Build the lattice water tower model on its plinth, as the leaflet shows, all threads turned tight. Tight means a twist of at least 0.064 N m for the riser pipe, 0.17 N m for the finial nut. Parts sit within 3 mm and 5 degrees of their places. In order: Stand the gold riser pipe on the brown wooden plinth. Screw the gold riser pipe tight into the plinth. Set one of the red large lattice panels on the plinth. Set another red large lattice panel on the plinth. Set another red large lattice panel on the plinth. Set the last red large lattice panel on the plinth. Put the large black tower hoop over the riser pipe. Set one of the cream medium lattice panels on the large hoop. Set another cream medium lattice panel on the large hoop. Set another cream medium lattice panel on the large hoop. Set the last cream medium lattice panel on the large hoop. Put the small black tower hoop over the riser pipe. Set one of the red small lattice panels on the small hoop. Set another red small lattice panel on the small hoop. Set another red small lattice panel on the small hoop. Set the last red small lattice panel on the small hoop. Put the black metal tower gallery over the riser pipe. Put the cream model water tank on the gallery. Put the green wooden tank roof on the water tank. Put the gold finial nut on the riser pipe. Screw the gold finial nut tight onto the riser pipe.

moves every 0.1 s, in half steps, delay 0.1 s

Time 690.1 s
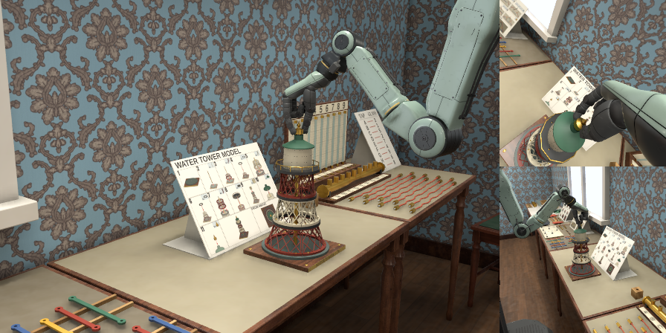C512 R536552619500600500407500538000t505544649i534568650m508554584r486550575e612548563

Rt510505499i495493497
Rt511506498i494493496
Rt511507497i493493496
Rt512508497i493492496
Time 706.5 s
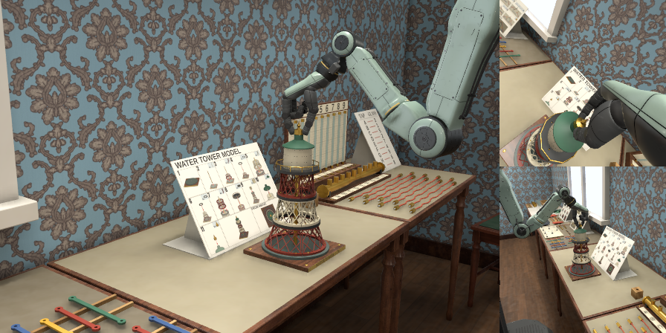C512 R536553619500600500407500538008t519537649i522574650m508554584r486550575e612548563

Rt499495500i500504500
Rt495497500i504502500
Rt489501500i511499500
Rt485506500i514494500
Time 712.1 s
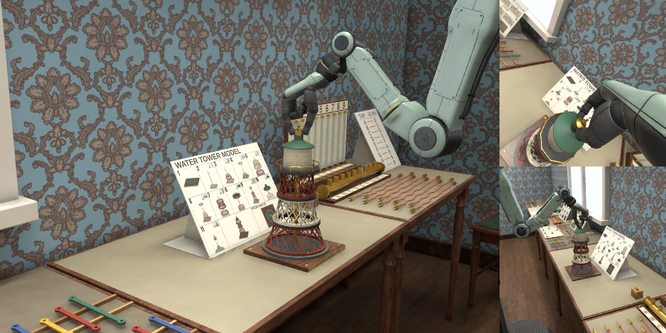C512 R536553619500600500407500538007t515537649i525573650m508554584r486550575e612548563

Rt504499500i497501500
Rt502496500i499504500
Rt501495500i500504500
Rt497497500i504503500
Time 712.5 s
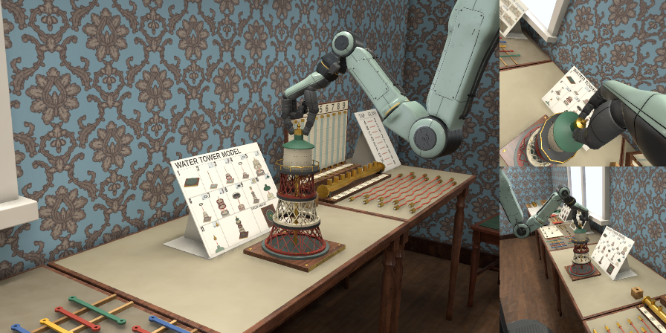C512 R536553619500600500407500538012t519534649i521576650m508554584r486550575e612548563

Rt490501500i509499500
Rt485505500i514495500
Rt486508500i513492500
Rt493509499i506492499
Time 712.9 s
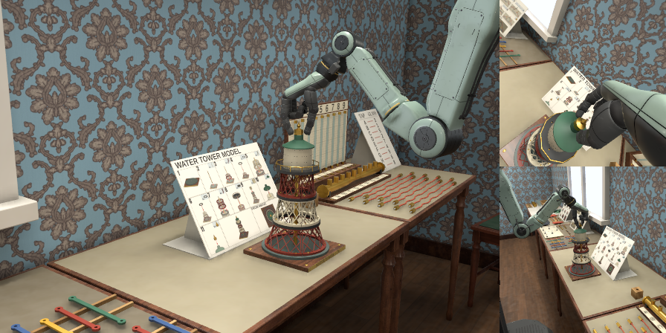C512 R536553619500600500407500538010t507535649i533575650m508554584r486550575e612548563

Rt502510499i499491498
Rt508511499i494489497
Rt509510499i494489497
Rt509506500i495493498
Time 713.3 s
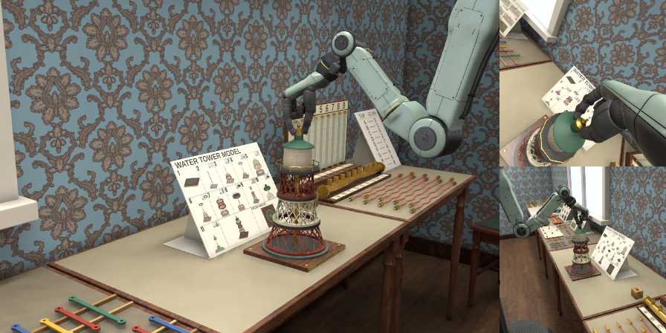C512 R536553619500600500407500538000t505543648i535567650m508554584r486550575e612548563

Rt510506499
Rt511505499i495493497
Rt512506498i494493497
Rt512507498i493493497
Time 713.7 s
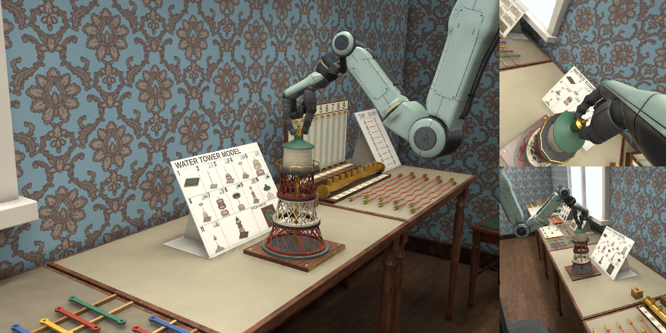C512 R536553619500600500407500538001t507541649i533569650m508554584r486550575e612548563

Rt512508497i493492496
Rt512509497i495491496
Rt511511497i496490497
Ri498490497
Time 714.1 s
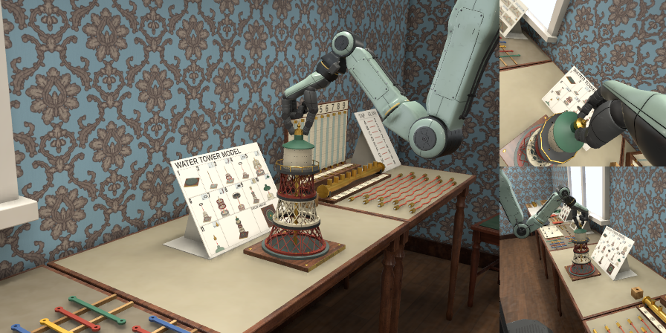C512 R536553619500600500407500538008t516537649i524573650m508554584r486550575e612548563

Rt502498500i498503500
Rt500495499i499505499
Rt498495499i502504499
Rt492498500i507501500
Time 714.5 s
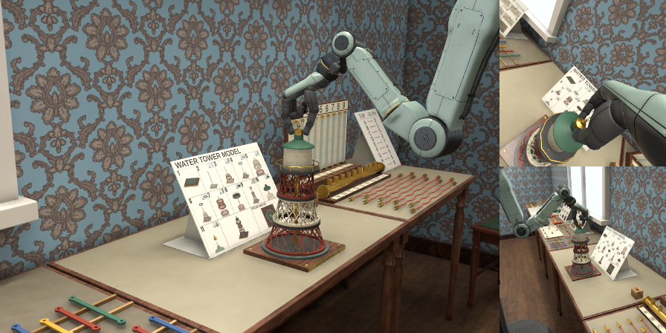C512 R536553619500600500407500538011t520534649i521576650m508554584r486550575e612548563

Rt487503500i513497500
Rt485508500i514493500
Rt490509500i509492500
Rt498509500i501491499
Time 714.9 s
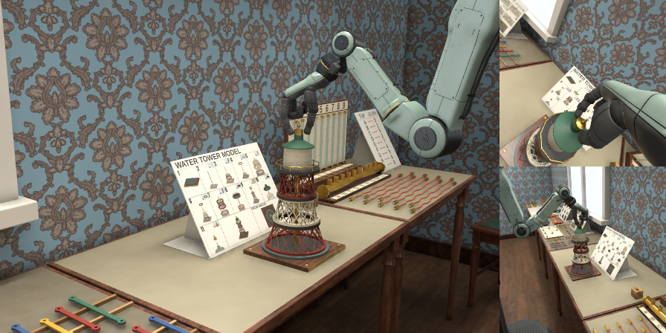C512 R536553619500600500407500538010t507535648i534575650m508554584r486550575e612548563

Rt506511499i495489498
Rt510511499i494489497
Rt510506500i495492498
hold
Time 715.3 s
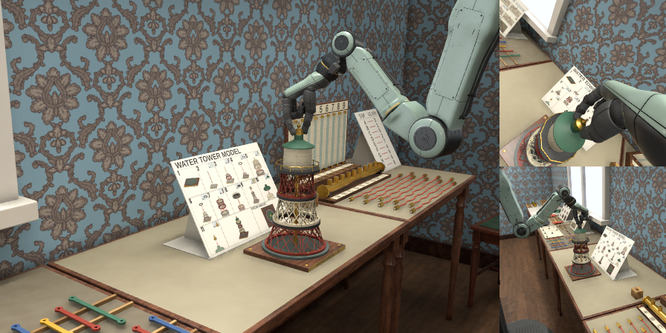C512 R536553619500600500407500538000t505543648i535567650m508554584r486550575e612548563

Rt510506499i495493497
Rt511506498i494493496
Rt512507497i493493496
Rt513507497i494492496
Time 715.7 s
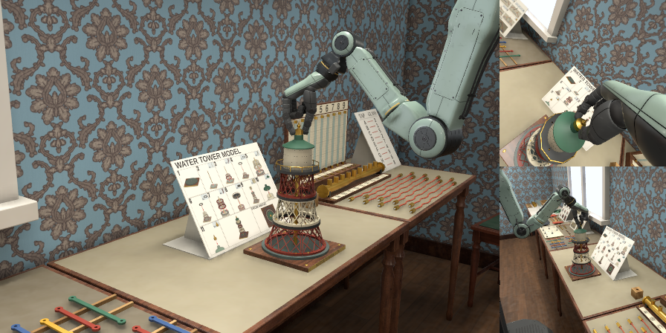C512 R536553619500600500407500538003t508540649i531570650m508554584r486550575e612548563

Rt512509497i494491497
Rt511510497
Rt509511497i497490497
Rt503499500i498501500
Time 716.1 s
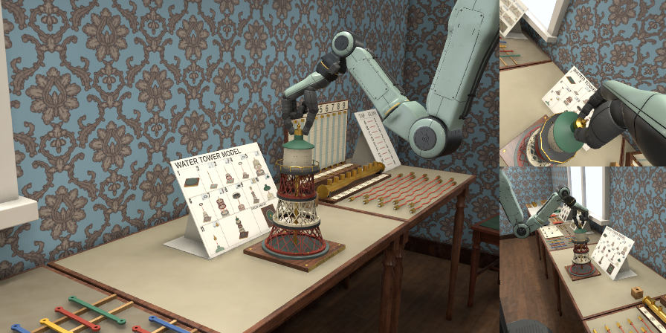C512 R536553619500600500407500538008t518537649i523574650m508554584r486550575e612548563

Rt501496500i499504500
Rt499495500i500505500
Rt495497500i504503500
Rt489501500i510499500
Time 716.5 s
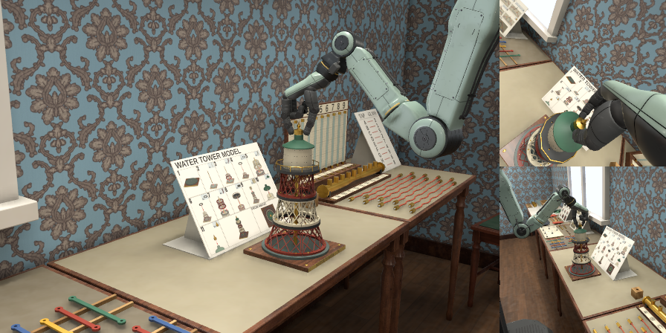C512 R536553619500600500407500538014t519532649i521578650m508554584r486550575e612548563

Rt485506500i514494500
Rt487509500i513492500
Rt495509500i505491499
Rt504510499i498490498
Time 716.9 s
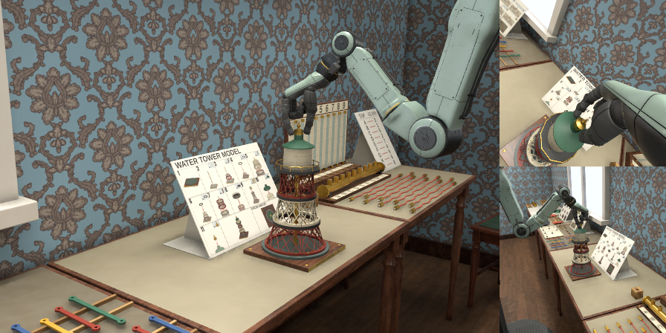C512 R536553619500600500407500538006t502538649i538572651m508554584r486550575e612548563

Rt509511499i493488497
Rt510507500i494492498
Rt509506499
Rt510506499i496493497
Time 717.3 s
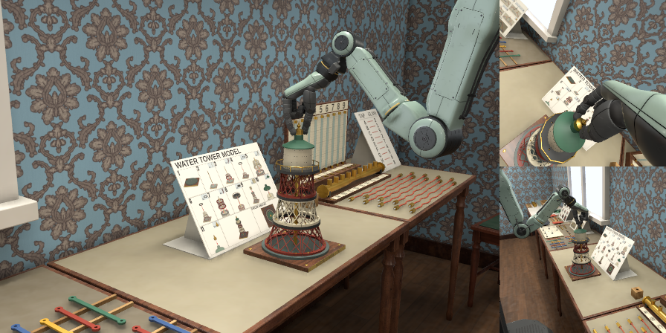C512 R536553619500600500407500538000t506542649i534568651m508554584r486550575e612548563

Rt511506498i495493496
Rt511507498i494493496
Rt512507497i493493496
Rt512508497i494492496
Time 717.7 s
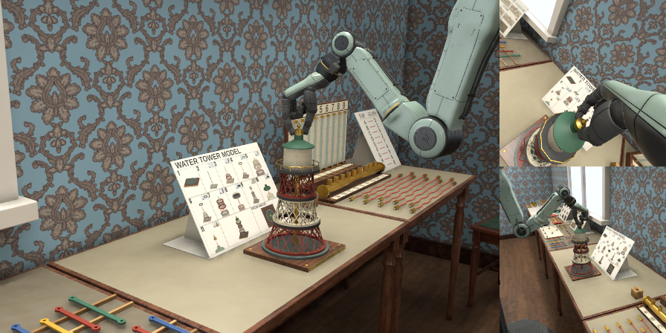C512 R536553619500600500407500538004t510539649i530571650m508554584r486550575e612548563

Rt512510497i495491497
Ri497490497
Rt504499500i497501500
Rt501497500i498503500
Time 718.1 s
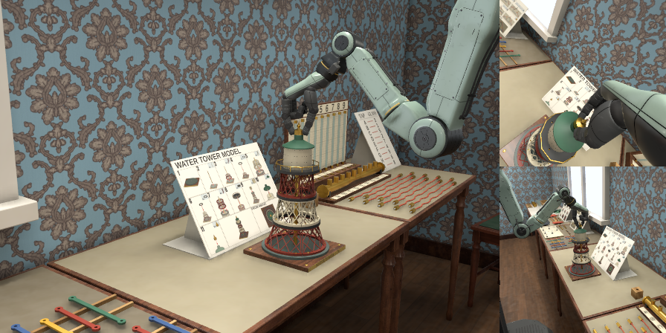C512 R536553619500600500407500538008t519537649i522574650m508554584r486550575e612548563

Rt500495500i499505500
Rt498497500i503503500
Rt492499500i509500500
Rt486504500i513495500
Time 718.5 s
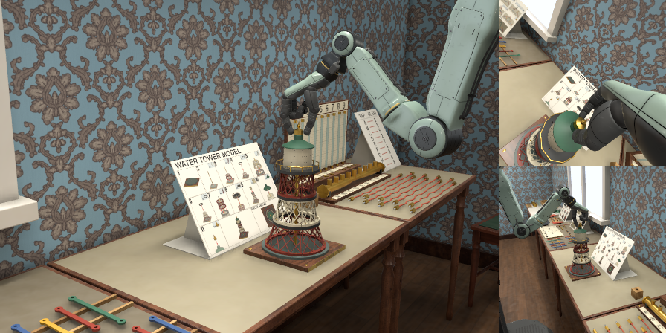C512 R536553619500600500407500538015t519532649i522578650m508554584r486550575e612548563

Rt485508500i513492500
Rt491509499i507492499
Rt500510499i500491498
Rt508511499i495490497
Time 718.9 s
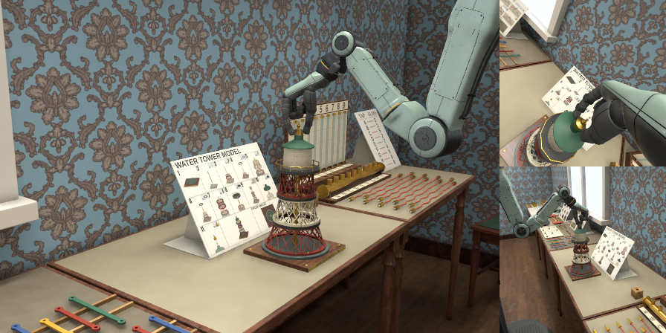C512 R536553619500600500407500538005t502539649i537571650m508554584r486550575e612548563

Rt510511499i494489497
Rt510506500i495493498
hold
Rt511506499i495493497
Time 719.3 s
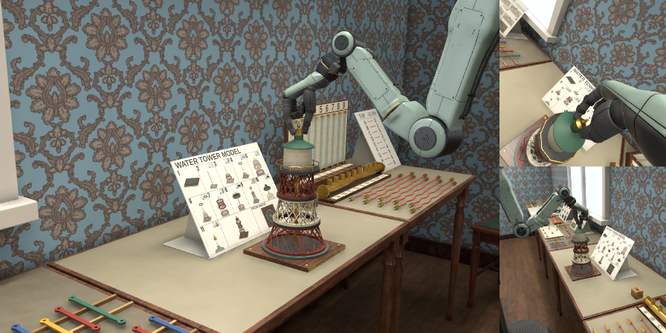C512 R536553619500600500407500538000t506542649i534568650m508554584r486550575e612548563

R500502500t511506498i494493497
Rt512507497i494493496
Rt512508497i494493497
Rt512509497i495492497
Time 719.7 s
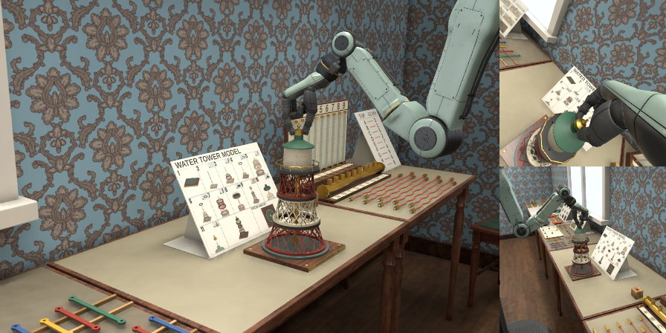C512 R536553619500600500407500538005t511538649i529571650m508554584r486550575e613548563

Ri495491497
Rt509511497
Rt503498500i498502500
Rt501495500i499505500
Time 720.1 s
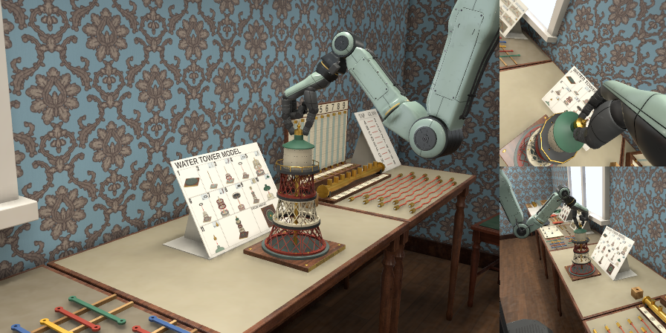C512 R536553619500600500407500538009t519536649i521574650m508554584r486550575e613548563

Rt499496500i501505500
Rt494498500i506502500
Rt488503500i512498500
Rt485507500i514493500
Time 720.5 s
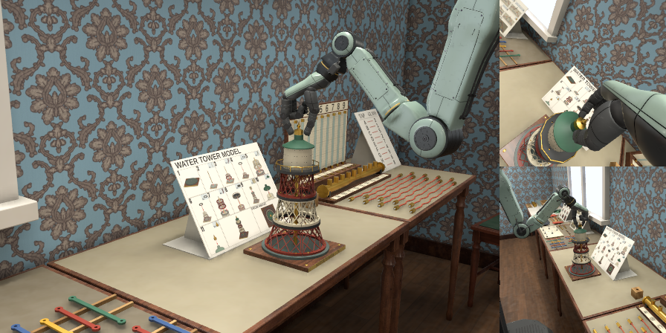C512 R536553619500600500407500538015t518532649i523578650m508554584r486550575e613548563

Rt488509500i510491500
Rt496509499i503491499
Rt505510499i497490498
Rt510511499i494489497
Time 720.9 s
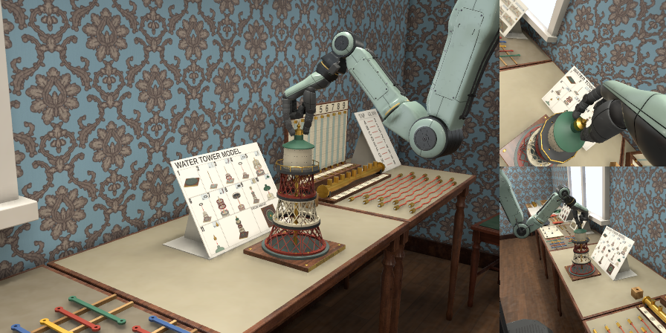C512 R536553619500600500407500538000t503542648i537568650m508554584r486550575e613548563

Rt510506500i494492498
hold
Rt510506499i495493497
Rt511506498i495493496
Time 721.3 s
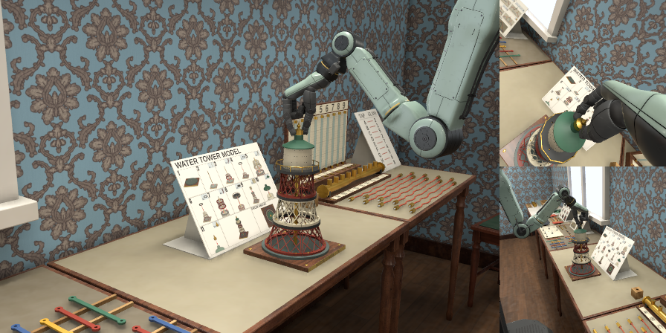C512 R536553619500600500407500538000t506542649i534568651m508554584r486550575e613548563

Rt512506498i494493496
Rt512507497i493493496
Rt512508497i493492496
Rt511510497i495491497
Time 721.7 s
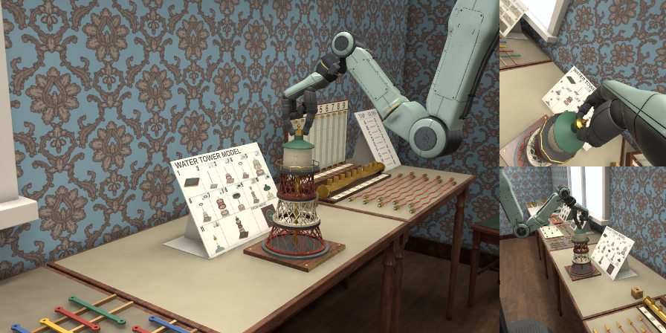C512 R536553619500600500407500538006t513538649i527572650m508554584r486550575e613548563

Rt509511497i497490497
Rt503499500i497501500
Rt502496500i499503500
Rt500495500i500505500
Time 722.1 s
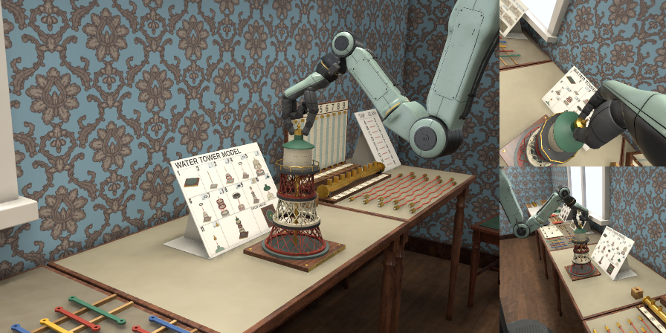C512 R536553619500600500407500538010t519535649i521575650m508554584r486550575e613548563

Rt497497500i504503500
Rt490501500i509500500
Rt485506500i513495500
Rt486508500i513492500
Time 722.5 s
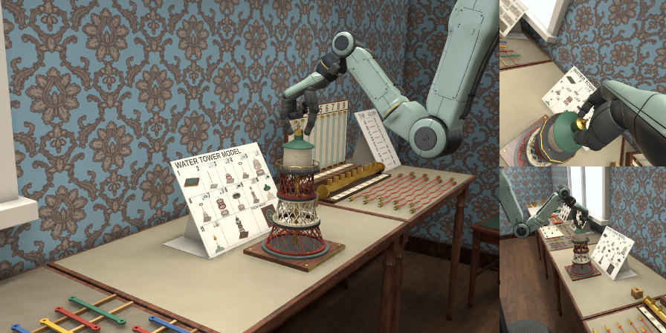C512 R536553619500600500407500538014t513533649i528577650m508554584r486550575e613548563

Rt493509499i507492499
Rt502510499i499491498
Rt508511499i494489497
Rt509510499i494489497
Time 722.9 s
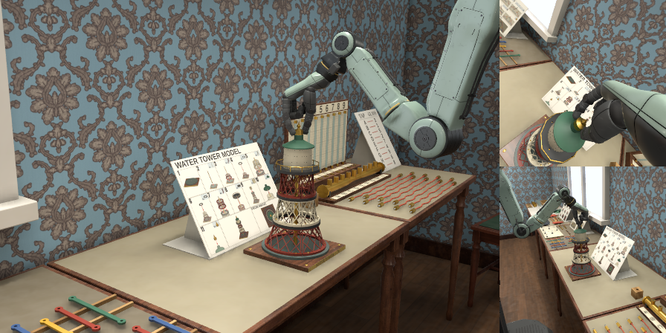C512 R536553619500600500407500538000t504543648i536568649m508554584r486550575e613548563

Rt510506500i496492498
Ri495493497
Rt511505499
Rt511506498i494493497
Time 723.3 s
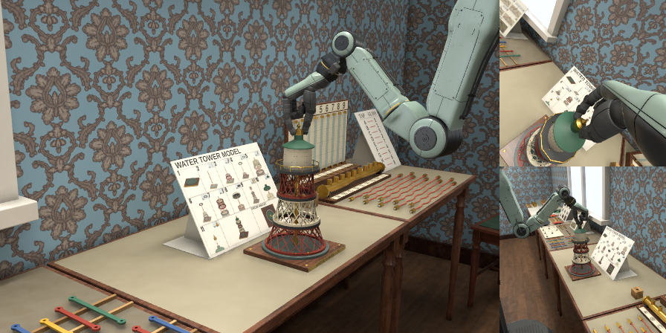C512 R536553619500600500407500538000t507542649i533568650m508554584r486550575e613548563

Rt512507497i494493497
Rt512508497i493493497
Rt512510497i494492497
Rt510511497i495491497
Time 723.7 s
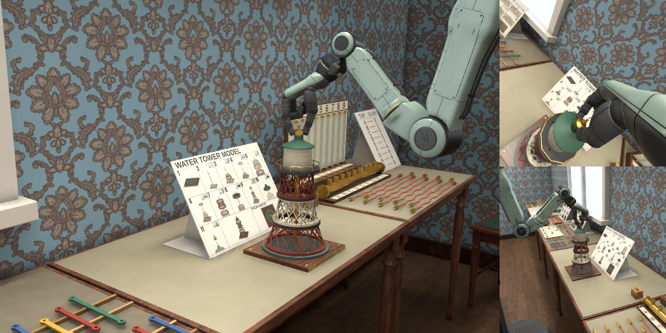C512 R536553619500600500407500538007t514537649i526572650m508554584r486550575e613548563

Rt508512497
Rt502498499i498503499
Rt501495499i500505499
Rt498495500i502504500
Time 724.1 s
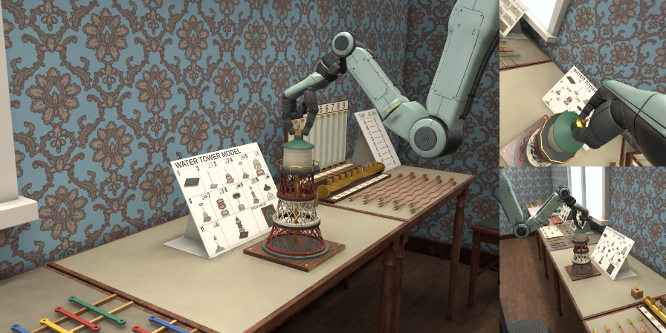C512 R536553619500600500407500538010t519535648i521575650m508554584r486550575e613548563

Rt492498500i507501500
Rt487503500i513497500
Rt485508500i514493500
Rt490509500i509492500
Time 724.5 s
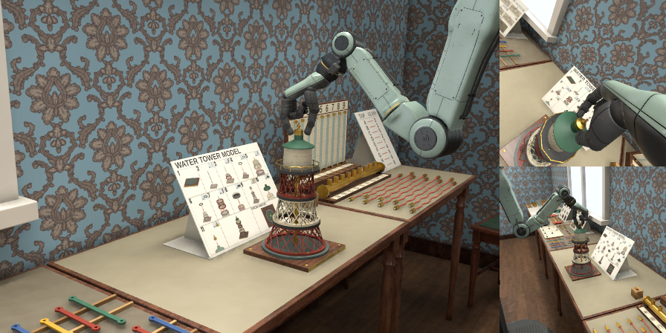C512 R536553619500600500407500538012t509534648i532576650m508554584r486550575e613548563

Rt499510500i502491499
Rt506511499i495489498
Rt509511499i493489497
Rt510506500i495492498
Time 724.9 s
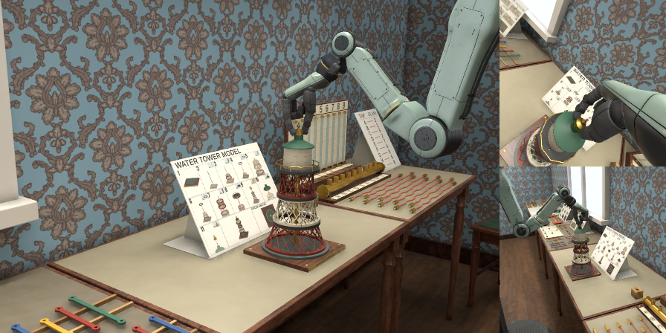C512 R536553619500600500407500538000t505543648i535567650m508554584r486550575e613548563

Ri496493498
hold
Rt509506499i496493497
Rt509506498
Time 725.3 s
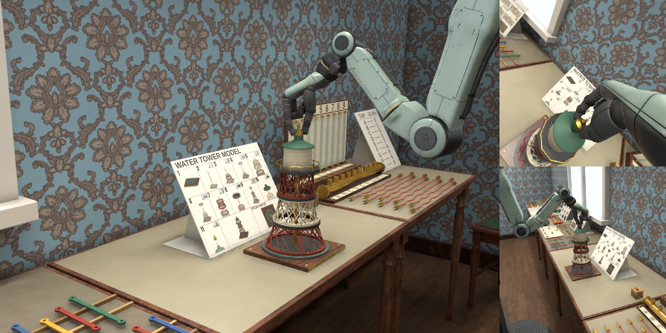C512 R536553619500600500407500538000t507542649i534568651m508554584r486550575e612548563

Rt510507498i496492496
Ri495492496
hold
Rt509508498i497492497
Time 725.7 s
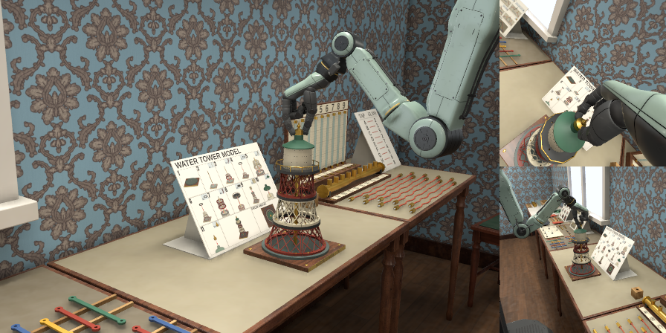C512 R536553619500600500407500538003t509540649i530570650m508554584r486550575e613548563

Rt505509498
Rt501503499i500498499
Rt498497500i502503500
Rt498496500i502504500
Rt502495500i499505500
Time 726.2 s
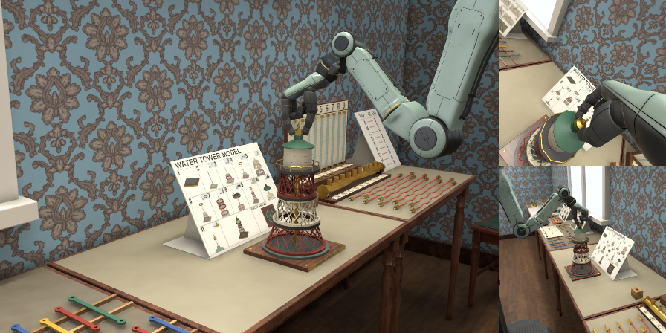C512 R536553619500600500407500538006t509538648i530572650m508554584r486550575e613548563

Rt506495500i494504500
Rt509496500i491503500
Rt501500500i499500500
Rt500501500i500501500m500499501r500500501
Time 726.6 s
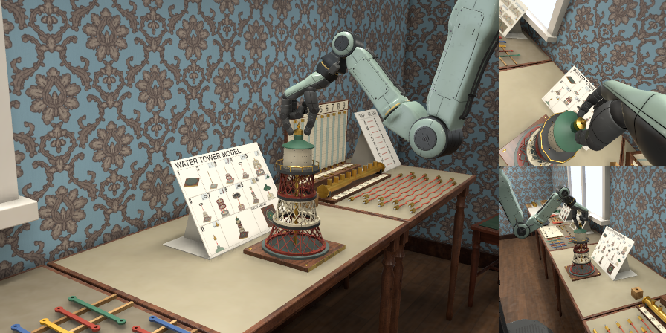C512 R536553619500600500407500538014t514532648i526578650m508554584r486550575e613548563

Rt503500500i496502500m500498505r501499504
Rt506499500i495502500r501498505
Rt505504500i496499500
Rt502505500i499495500
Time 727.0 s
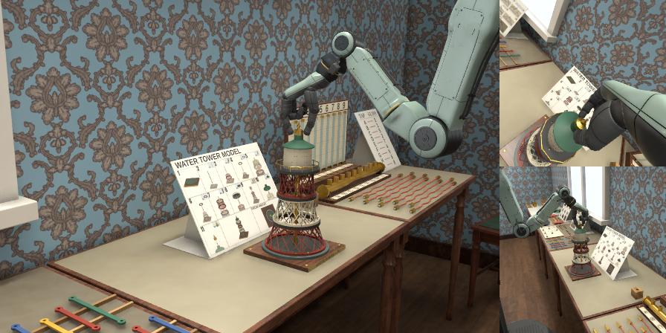C512 R536553619500600500407500538014t518533649i522579650m508552589r487549579e613548563

Rt500505500
Rt500499500i500494500
Rt500503499i500497499r500500499
Rt501507498i501493498m500500498r500501497
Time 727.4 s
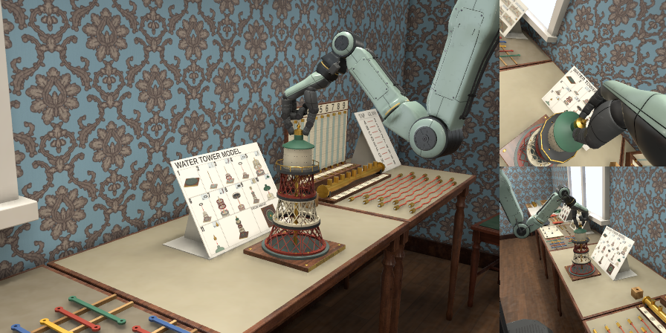C512 R536553619500600500407500538010t519534649i521576651m508552589r487548580e613548563

Rt501512497i501491497m500500496r500500496
Rr500500496
Ri502490497m500500496r500500497
Rm500500496r500500497
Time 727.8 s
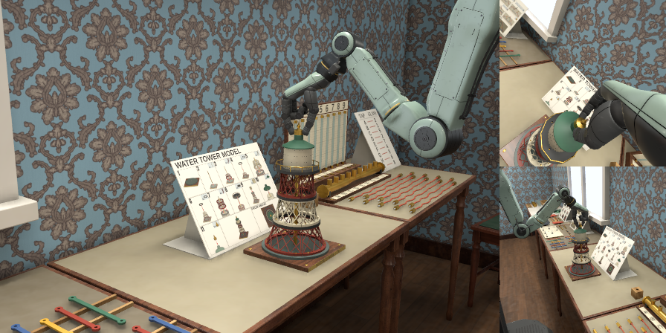C512 R536553619500600500407500538009t519536648i521575650m508552586r487548576e613548563

Rm500500496r500500497
Rm500500496r500500497
Rm500500496r500501497
hold
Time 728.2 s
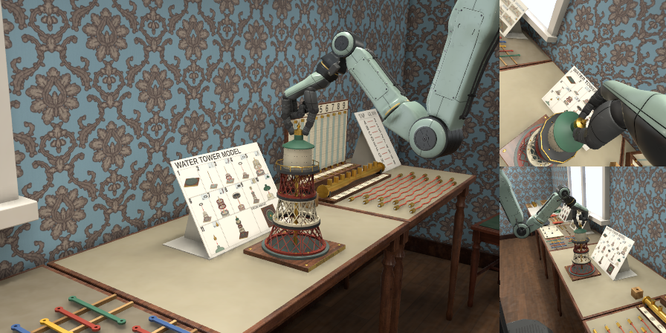C512 R536553619500600500407500538009t519536648i521575650m508553580r487549572e613548563

Rm500500497r500501497
hold
Rm500501498r500501498
hold
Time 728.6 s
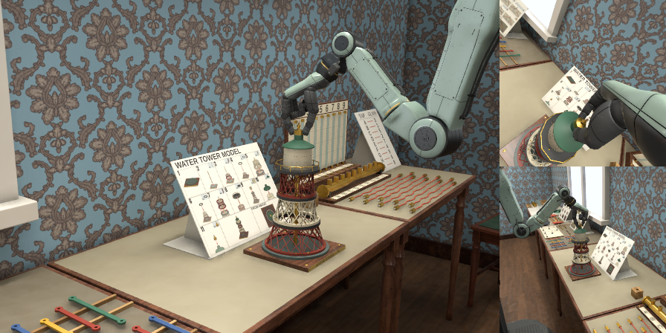C512 R536553619500600500407500538009t519536648i521575650m508553577r487550569e613548563

Rm500501499r499502499
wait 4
Rt501509498i501491498m500500501r500500501
Rt500499500i500501500m500500502r500499502
Rt499495500i501505500m500500503r500499503
Rt495496500i505503500m500500503
Rt489501500i511499500m500500503r500500502
Rt484506500i514494500m500500503r500500502
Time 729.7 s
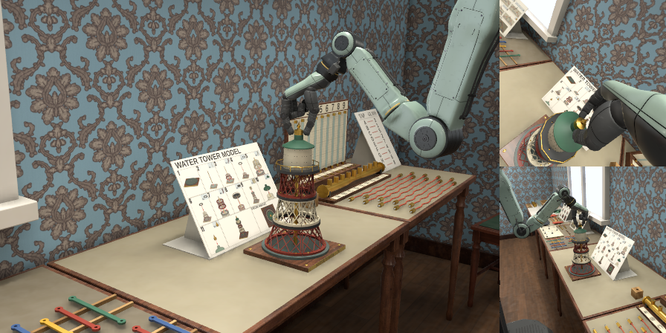C512 R536553619500600500407500538015t518532648i523579650m508554579r486551570e613548563

Rt486509500i512492500
Rt495509499i505492499m500500502r500500502
Rt504510499i498490498
Rt510511499i494489497
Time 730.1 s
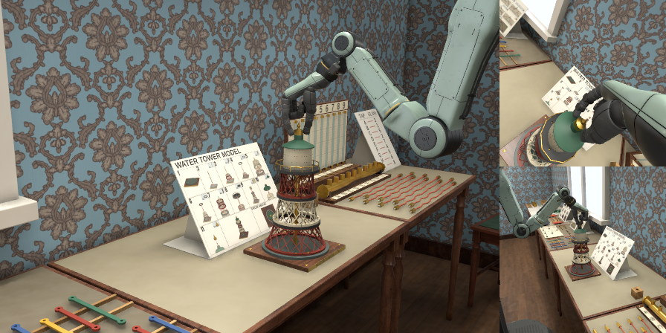C512 R536553619500600500407500538003t501540649i538571650m508554582r486551572e613548563

Rt510506500i494492498m500500501
Rt509505500i495494498r500499501
Rt510505500i495494498
Rt510506499i494494497
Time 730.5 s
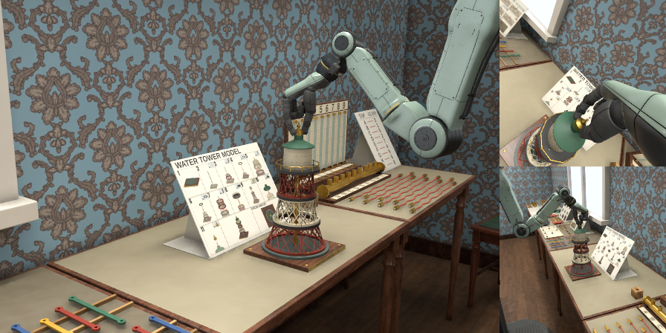C512 R536553619500600500407500538000t506543649i534568650m508554583r486551573e613548563

Rt511506498i494494497
Rt512507497i493493496
Rt512508497i494492497m500500501
Rt511510497i494492497
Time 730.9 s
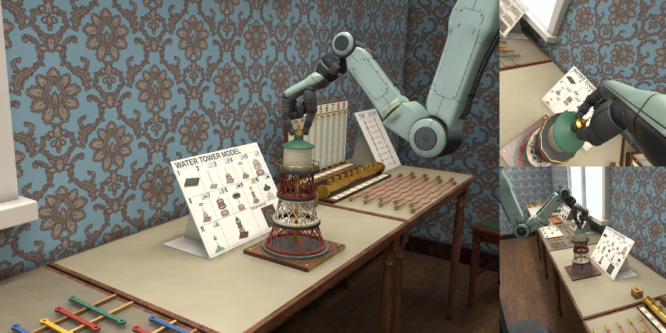C512 R536553619500600500407500538005t512539649i528572650m508554583r486550574e613548563

Rt510511497
Rt504499500i497502500
Rt503497499i499504500
Rt501495499i499506500r500500501
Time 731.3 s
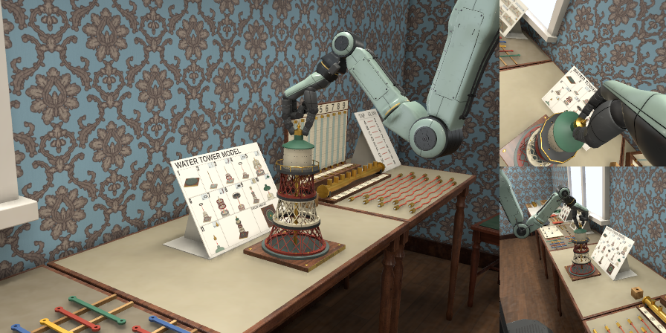C512 R536553619500600500407500538008t520536649i521574650m508554584r486550574e613548563

Rt498496500i502504500
Rt490499500i508501500
Rt484504500i514495500
Rt483509500i515492500
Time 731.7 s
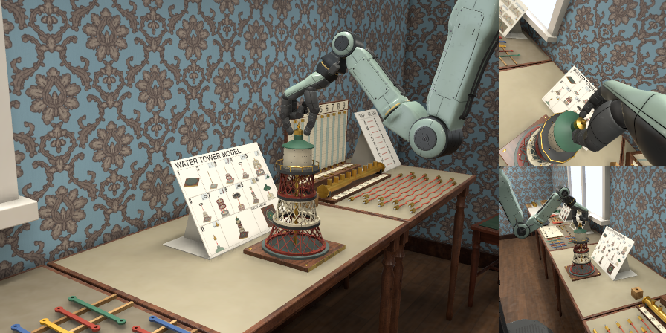C512 R536553619500600500407500538016t518532649i524579650m508554584r486550575e613548563

Rt490509500i509491500
Rt500510500i501491499
Rt508511499i495489497
Rt510511499i494489497
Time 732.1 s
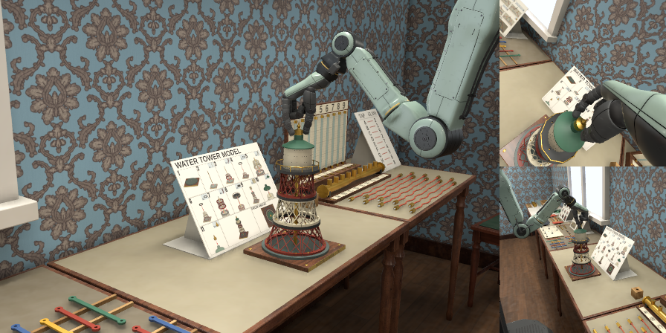C512 R536553619500600500407500538001t502542649i538569650m508554584r486550575e613548563

Rt509506500i495493498
R500500500t509505500i495494498
Rt510505499i494494497
Rt512505498i494494497
